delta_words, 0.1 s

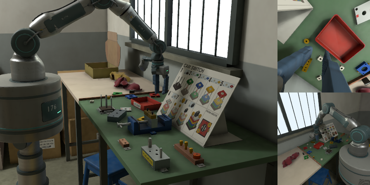R 109 420 1638, 3 100 6, -80 -1 60, 34. Base. Camera 509, 0 25 97, 100 -1 0

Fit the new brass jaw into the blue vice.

R right 46 down 15 away 24 tipaway 1 cw 7 tipright 1
